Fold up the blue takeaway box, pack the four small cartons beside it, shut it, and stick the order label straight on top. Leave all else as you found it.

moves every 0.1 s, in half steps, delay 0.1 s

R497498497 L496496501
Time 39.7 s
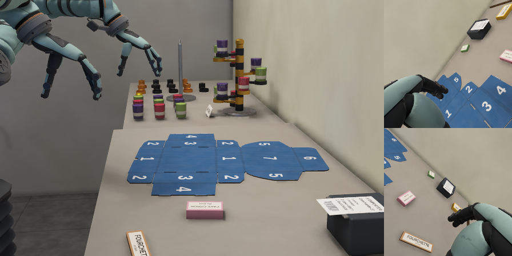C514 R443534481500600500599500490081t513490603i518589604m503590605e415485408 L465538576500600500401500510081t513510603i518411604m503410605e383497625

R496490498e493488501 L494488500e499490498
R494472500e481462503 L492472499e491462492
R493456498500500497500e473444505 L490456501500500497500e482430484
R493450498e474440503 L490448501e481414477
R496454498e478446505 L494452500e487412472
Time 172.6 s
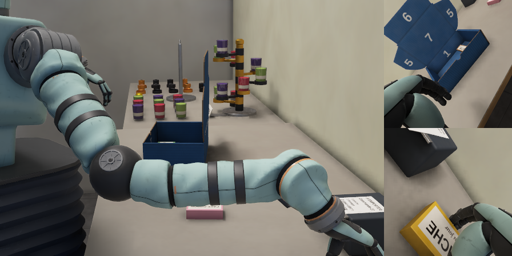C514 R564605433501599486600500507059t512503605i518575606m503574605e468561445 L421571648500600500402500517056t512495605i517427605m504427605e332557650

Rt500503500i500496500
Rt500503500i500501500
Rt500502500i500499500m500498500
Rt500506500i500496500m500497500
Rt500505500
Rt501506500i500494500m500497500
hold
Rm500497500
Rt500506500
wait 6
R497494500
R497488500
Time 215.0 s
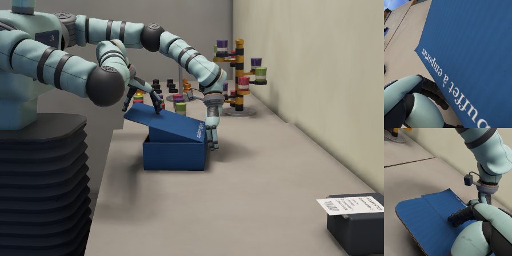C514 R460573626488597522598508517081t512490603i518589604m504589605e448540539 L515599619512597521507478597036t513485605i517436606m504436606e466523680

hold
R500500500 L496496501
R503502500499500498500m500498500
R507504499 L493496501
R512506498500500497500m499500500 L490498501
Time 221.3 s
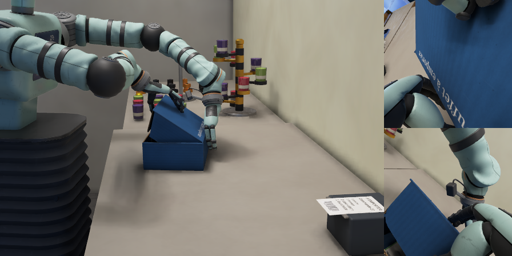C514 R478575625514597519597483517068t516509605i518588605m503590605e449535538 L514598620512597520508479598036t513485605i518437605m504436606e466522682

Rt499507500i500494502
hold
Li500499501
hold
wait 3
R496504501500498497500 L501494502
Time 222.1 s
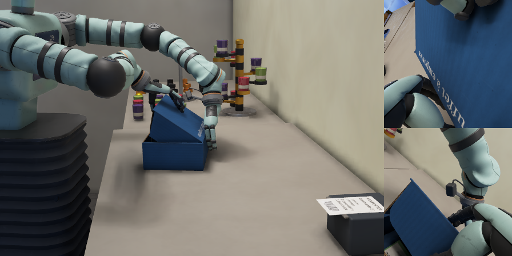C514 R478575625514597520597482517065t515511606i518588605m503590605e449535538 L514599620512597520508479598037t513485605i518436606m504436606e466522682

R493512501498498491500 L505490503499500498500
R491520502497500484500 L511472517496496501500i500501500
R488526502497500481500 L514454532494494502500
R487526503e495520504 L510438552490492503500
R487524503500500503500 L503428566487490503500
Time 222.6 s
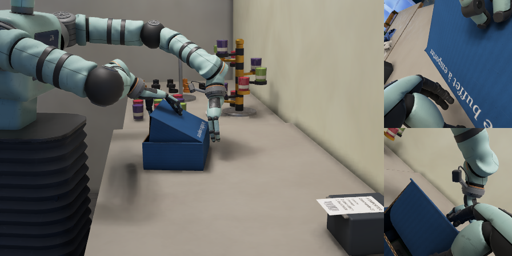C514 R477580625525595519594472518065t515512606i518588605m503590605e448540538 L516592624510598517505483598036t513485605i518436606m504436606e466520685

R488518502501500520500 L489434577485490504500e481462586
R493514501501500533500 L476446583485490504500
R497512500503500541500 L464458588487490506500
R500512500505500546500m500497501 L455466590487490506500
R503512500505500540500i500499500m500496501 L450472586487488506500
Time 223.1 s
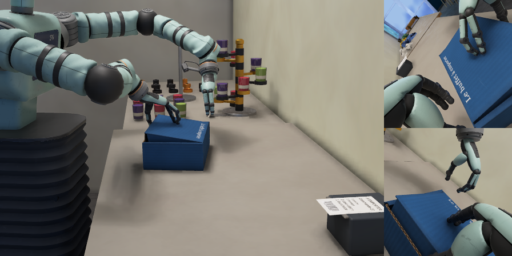C514 R474584625502598521598494517064t515512606i518585606m503593604e448539538 L511577646506600504495496600036t513485605i518437606m504436606e459511711

R504510499504500533500 L443482584487488506500
R502504499502498524500t500506499i500498500 L441490579487490506500e433492579
R500494494t500509499 L443496569488492507500e436488564
R502480475498500501500t501508499 L457498549491494505500
R503464451498502486500 L472496526
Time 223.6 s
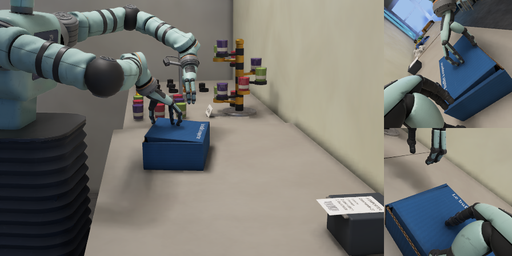C514 R475582624486596523598511517052t515520605i517578607m503591604e449535536 L496574667502600493485508599036t513485605i518437606m504436606e441508734

R502460428497504471500 L482496507498500501500
R505466412495504465500i500504499
R505476428496502470500t500501500
R505484454498502478500e481494461
R502492477
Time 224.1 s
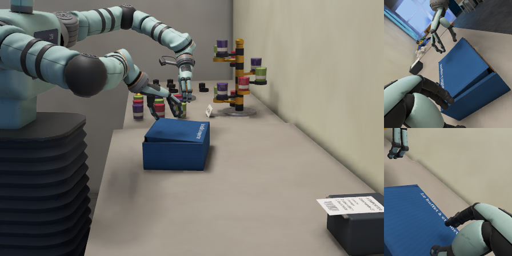C514 R477574606511597520598486515046t516525605i517578607m503589605e441531521 L493573668502600491485509598036t513485605i518437606m504436606e437507737

hold
hold
hold
R496496498499500498500
hold
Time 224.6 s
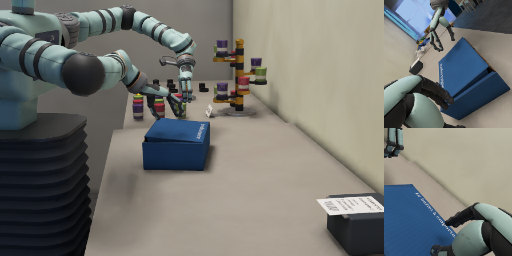C514 R478574605514597519598484514046t516525605i517579607m503589605e440530518 L493574669502600491485509598036t513485605i518437606m504436606e437507737

R497500505497498503500t497496500i500503498m501494500
R494506515492494506500i500497498m501488500
R489510530486486509500t497496500m500488500
R483516548479480512500m500488500
R483522554478480514500i500494499m500488500
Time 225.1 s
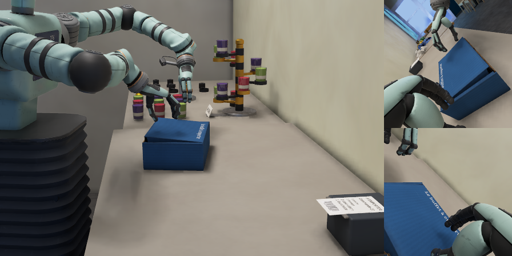C514 R476576609508599512597490522043t513522605i517575606m503578605e443529522 L493574668502600491485509598036t513485605i518437606m504436606e437507737

R487526547481484511500i500489500m500488500
R493528535488490507500i500488500m500488500
R495528522i500488500m500489500
R496526511i500495500m500495500
R498532504i500495500m500496500
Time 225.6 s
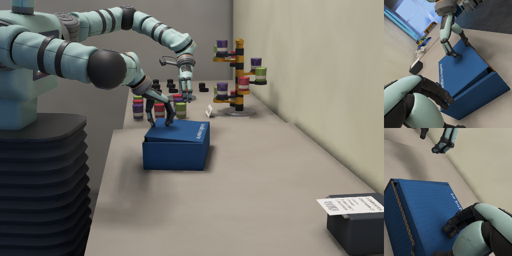C514 R474582619500600500594500533028t510520604i517562605m504560605e450530536 L493573669502600491485509598036t513485605i518437606m504436606e437507737

R500538503t504502500m500499500
R503542500t506510498i500492498m500497499
R503542497t508520495i500487496m500494498
R506500500500500500500t508522495i500487496m500493498
Rt507512499i500493498m500497499
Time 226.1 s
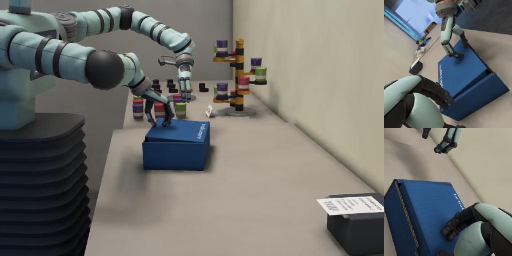C514 R473583620499600499594501533020t506525601i517557604m504557604e450531538 L493573668502600491485509598036t513485605i518437606m504436606e438508737

Rt502491504i500504502m500504501
Rt500480505i500512503m500508502
Rt500481505i501514504m500508503
Rt500482503i501511502m500504501
Rt500484503i500504501
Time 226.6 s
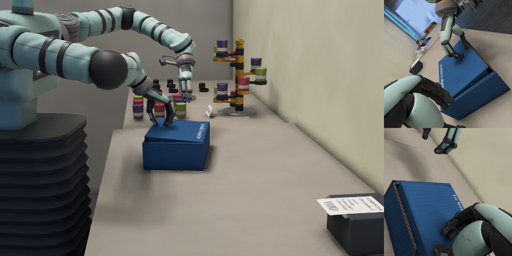C514 R474583621499600499594501533020t513527603i518559605m504560605e450531538 L493573669502600491485509598036t513485605i518437606m504436606e437507737

R497500497t500482502i500501500m500502500 L497502497497502500500
R496494498t500476501i500505500m500507500 L491504495492504499500
R493488504503500495500t500472499i500509500m500510500 L479510491482508500500
R488482520507496484500t500476498 L467520486469516500500e484556516
R484480537511494475500t500498500 L459528482457520499500e480582517
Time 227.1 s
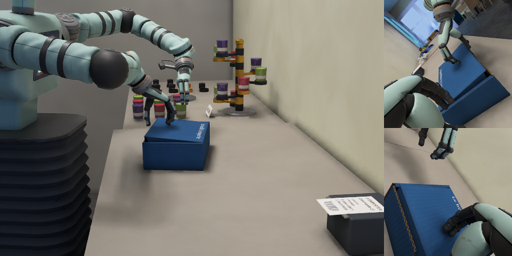C514 R474581622502600501594498534054t513502604i518568606m503568605e451530538 L491576667501598481490519598036t513485605i518437606m504436606e436510739

R481488549513494468500t499508501 L455530480452522499500e473612512
R480494554514492464500t500512501 L455532478455520499500e463638502
R481500549514492467500 L462532480463516500500e461634491
R485506538512494474500 L468532480472512500500e472606482
R495514522507498484500 L478532480484506500500e482572481
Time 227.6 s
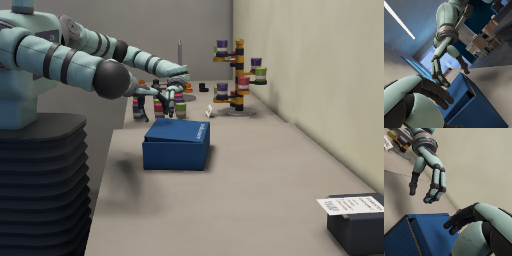C514 R470580636530595513587468538051t513507605i518571606m503570605e450538546 L480584661495584445507555583036t513485605i518437606m504436606e427539741

R502516509 L486528483494502500500e489550483
R501510502 L491520489e491534486
R502502499502500499500 L495516494e495524488
R506498498 L496508495e498516491
R510498497 L496506498e499514493
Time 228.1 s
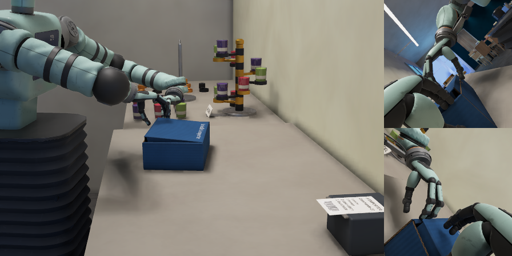C514 R471582638534593516585462538050t513508604i518571606m503570605e450542549 L477590658494581441508559580037t513485605i518436606m504435605e423552737

R515498496 L497506497m500503500
R513496497
R507492496 Li500501499m500504500
R503486497 Lm500505500
R504478499 Li500502499
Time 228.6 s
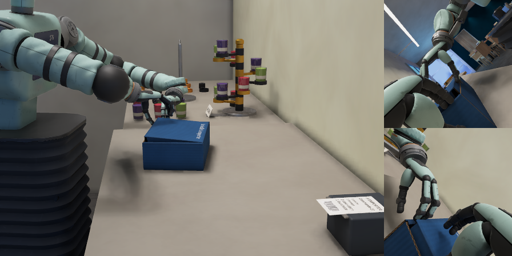C514 R474582638535593516585462537051t513508604i518571606m503570605e450540548 L477590658495580440508560580038t513485605i518436605m503434605e423554737

R506470498 Lm500505500
R507466496 Lm500506500
R507466496e509472498
R509464498 Li499501501m500507500
R509464498
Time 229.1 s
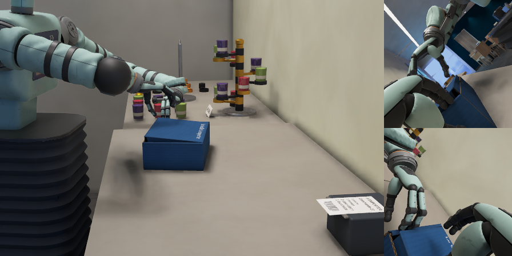C514 R476574637535593516585462537051t513508604i518571606m503570605e451536548 L477590658495580440508560580037t513485605i518436605m503434605e423554737

R509464498
R507464496 Li500502500m500508499
R506464498
R497462500
R483460501e505474503 Lm500508499
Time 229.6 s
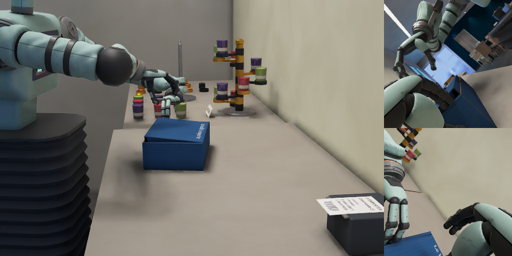C514 R478565637535593516585462537051t513508604i518571606m503570605e453530547 L477590658495580440508560580037t513485605i517437606m503435605e423554737

R474460501 Lm500509499
R476468502 Li501501500
R482480500
R492490499
hold
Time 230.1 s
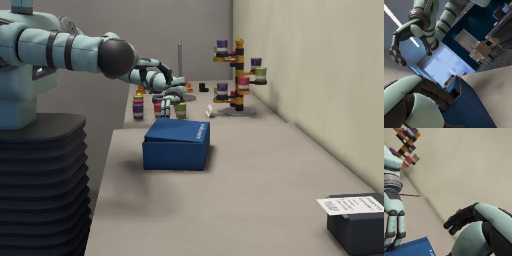C514 R473557638535592516585462537051t513508604i518571606m503570605e454525548 L477590658495580440509560580037t513485605i518437606m503435605e423554737

Lm500510499
hold
R498498494500498500500 Li500500499
R495500481502494496500
R491504461506488492500 Lm501510498
R486510436511482488500 Lm501511498
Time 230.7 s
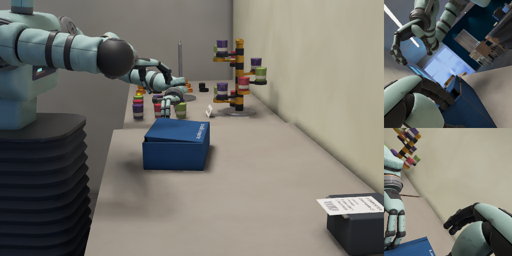C514 R473557636535592517583461539051t513508604i518571606m503570605e453525546 L477590658495580440509560579037t513485605i518437605m503435606e423554737

R480516417514476486500e450512378 Li500500501
R475516408516474484500e429504366
R475518408514472483500e411504369
R479524410514472483500e396506379
R484532412514472483500e384510393 Lm500510498
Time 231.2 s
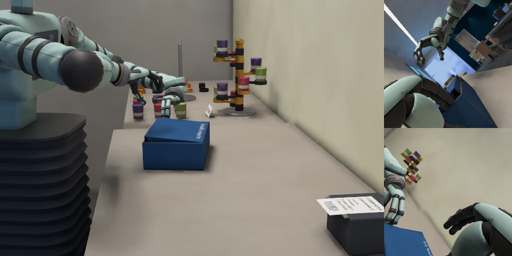C514 R468561616542583537567445550051t513508604i518571606m503570605e438528514 L477590657495580440508560580036t513485605i518437606m504436605e423554737

R486538415516472482500e378526414 Li500499500
R488542424516472484500
R494544443513474487500 Li499499500m500510498
R500542463510478487500
R506542469507484489500
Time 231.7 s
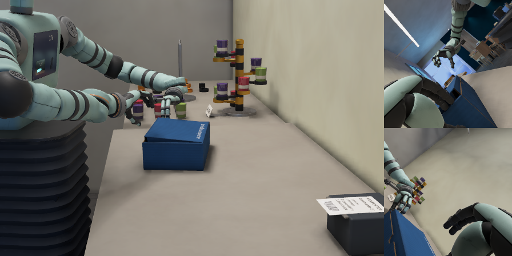C514 R465571595541570558543429555051t513508604i518571606m503570605e406539493 L477590657495580440508560580036t513485605i518436606m504437605e423554737

R508542472505490493500
R507530484506492495500 Li501500500
Lm500509499
hold
R498498501
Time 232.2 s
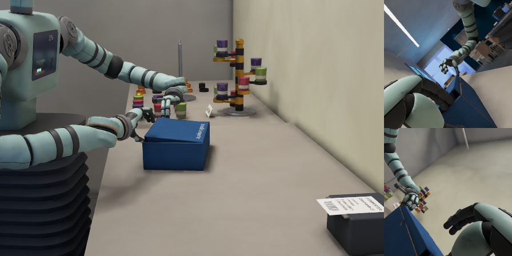C514 R466580590539564566533423556051t513508604i518571606m503570605e386567503 L477590657495580440509560580036t513485605i518436606m503437605e423554737

hold
hold
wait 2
R500498503
R501498504
R501498502
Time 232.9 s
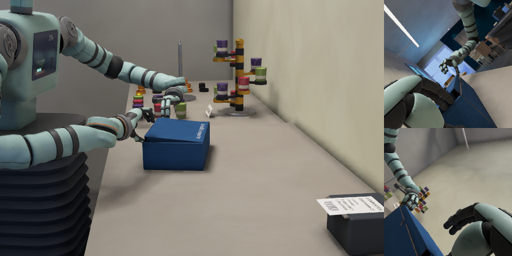C514 R466580590539564566533423555051t513508604i518571606m503570605e386567503 L477590657495580440509560580036t513485605i518436606m503436605e423554737

hold
Lm501509500
hold
R502498506
R505498512 Le499508496
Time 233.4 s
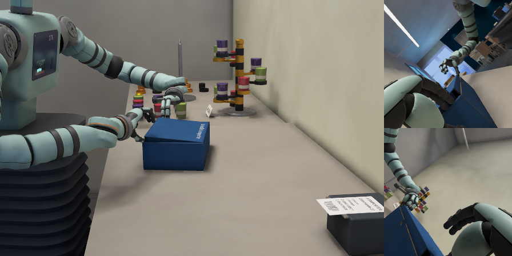C514 R466580590539564566533423555051t513508604i518571606m503570605e387567503 L477590657495580440509560580037t513485605i518436606m504436606e423554737

R509500516
R511500519 L497510500m500509498e496514493
R509492516 Le495516491
R506486513 Lm500510498
R506478508t500503500 Lm500510498
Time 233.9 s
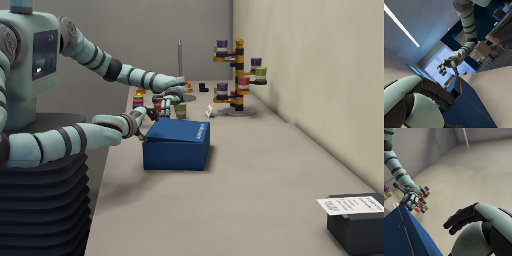C514 R469579594539564566533424555054t513504604i518571606m503570605e391567504 L477590657495580440508560580037t513485605i518436606m504436606e422557735

R507470505 L497510500
R507466505t500507501
R505464503t500509501
R504470502t500509501
R503480500t500502500
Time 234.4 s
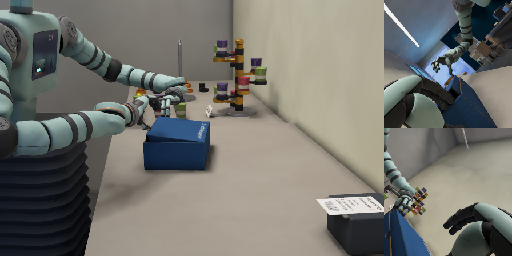C514 R470572595539565566533424556050t513509605i518571606m503570605e397560500 L477590658495580440508560579037t513485605i518436606m503436605e421557735

R503490500t500499500 Li499501500
hold
R500496500t500498500
hold
hold
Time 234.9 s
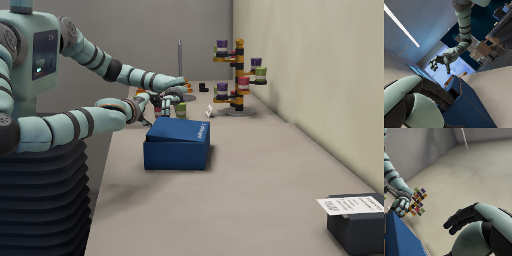C514 R471570595539564566533424555049t512509605i518571606m503570605e399558499 L477590658495580440508560579037t513485605i517436606m503436605e421557735

R495504497 Li500501499
R491514492
R487526487
R486534486
R491534495 Li500500501
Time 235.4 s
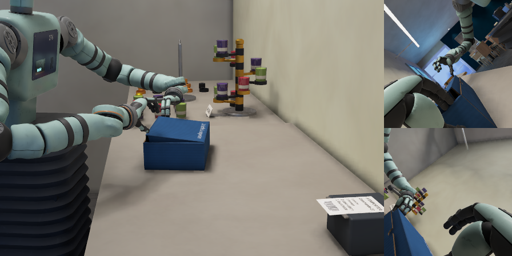C514 R469575593539564566533423555050t512508605i518571606m503570605e394562501 L477590658495580440508560579036t513485605i517437605m503436605e421557735

R497528505
R502518512
R506504513
R506498510 Li501500500
R504498507
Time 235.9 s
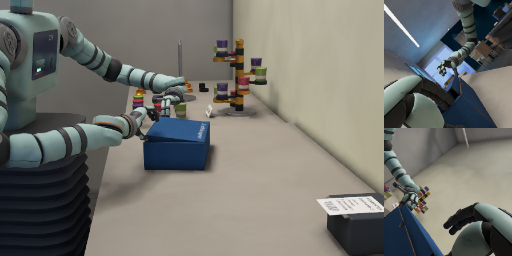C514 R469580595539564566533423555050t513508605i518571606m503570605e392567504 L477590658495580440508560579036t513485605i517437606m503436605e421557735

R502498506
hold
Rt500503499
Li500500499
hold
R501494502t500504500 Lm501509499
R503490503
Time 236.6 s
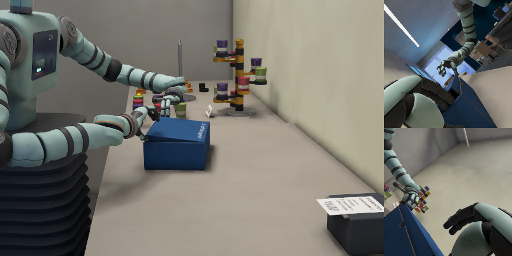C514 R469580595539565566533424556052t513506604i518571606m503570605e393567504 L477590657495580440508560580036t513485605i518436605m503436605e421557735

R503482503 Li500500501
R503474503t499506500
R504468502
R506468500t498508500e515482490
R504474499t499508500e510488494 Lm500509499
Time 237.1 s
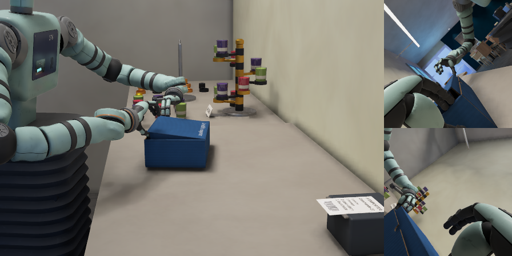C514 R470576596539565566533424556053t513505604i518571606m503570605e396563502 L477590658495580440508560579036t513485605i518436606m504437605e421557735

R502480499t500509500e509488492
Re506490495
R499494498t501508500
Rt501508500 Lm500507499
hold
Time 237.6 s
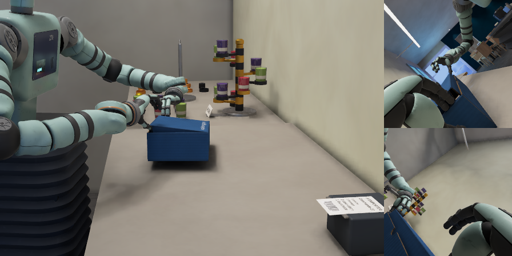C514 R471572596539564566533423555051t511507604i518571606m503570605e398560501 L477590658495579440508561579036t513485605i518436606m504438605e421557736

hold
Rt502508500
Le513486503
Lm499506500e518476506
R497500497
R497504497 L498510494e511486501
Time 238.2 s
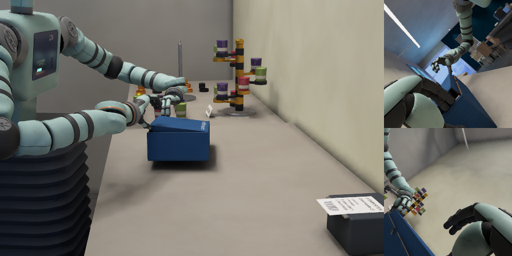C514 R471572596539564566533423555050t512508605i518571606m503570605e398560501 L477590658495579439508561579036t513485605i518436606m504438605e422554737

R495512497t503507500 Lm500505500
R493518498 L498508494m500505499
R494522500
R494522502 L499506498
R495520504t505505500 L498504501
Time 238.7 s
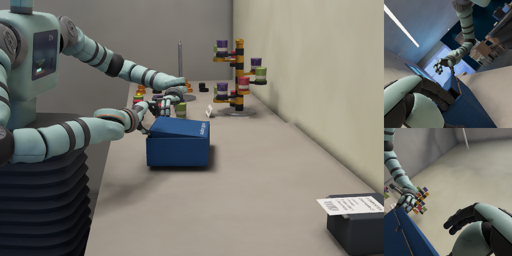C514 R470577595539564566533423555049t511509605i518571606m503570605e394564503 L477590657495580440509560580036t513485605i518436606m503436605e423553737

R498516507 L497500503
R500510506t504505499 L493486504503496500500
L484474503504490502500m500504500
R497502503t501502500 L466472500504474502500m500498501
R496500501t500501500 L446480495506456500500m500495501
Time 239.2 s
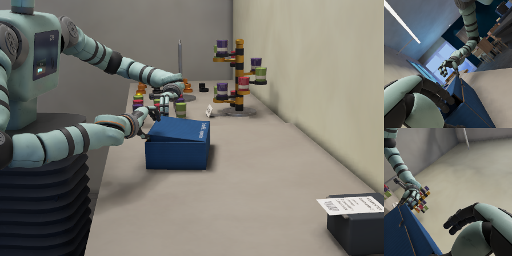C514 R470580595539564566533424556046t515512604i518571606m503570605e392568504 L476587658497581442505559581033t513485605i518437606m503442605e421550740

Rt500499500 L439488480506446500500e436452546
Rt500498500 L446494464506442500500
Rt500498500 L464496457504450502500m500496501
Rt500498501 L478492458500460500500e563422494
Rt500497501 L486494465499464498500
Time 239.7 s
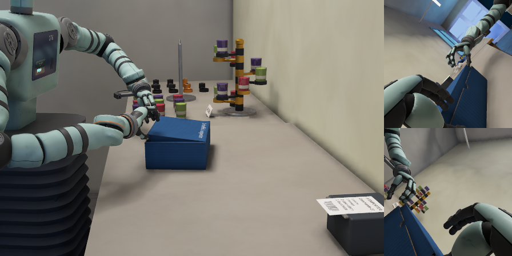C514 R469580595539564566533424555047t514511604i518571606m503570605e392568505 L463585650523584451464554576036t513485605i518437606m503437606e413534749

Rt499498500 L487500466502458499500
L484504459500448497500
L483506454499450498500e513614460
L487504466499462498500e439660468
L495502481499470498500e392666465
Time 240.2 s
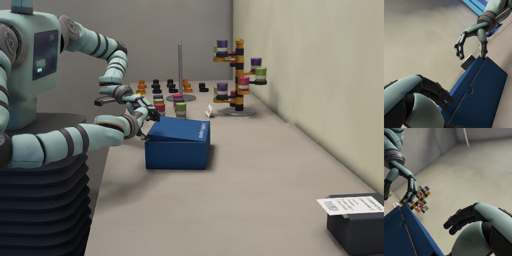C514 R470580595539564566533424555050t513509604i518571606m503570605e392568505 L460585639542583464438556556036t513485605i518437606m503436606e425541742

L499502490499472498500e403634453
L500502487500472497500e439596446
R500498500 L499504480500468497500e459584433
L500508469499456496500e452600396
L499510462496450495500e440602370
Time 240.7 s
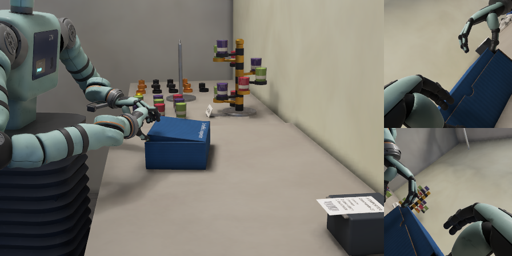C514 R470580595539564566533424555050t513508604i518571606m503570605e392568505 L460587635552582477426557536036t513485605i518437606m503436606e405574728

L499506467497458497500
L500502479500472497500
L501500492499486498500
hold
hold
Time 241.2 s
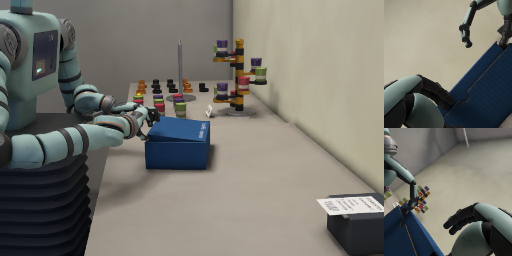C514 R470580595539564566533423555050t513508604i518571606m503570605e392568505 L461588629558581491420559513036t513485605i518437606m503436606e395590704

hold
hold
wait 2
R496496501 L500498503
hold
R498498501
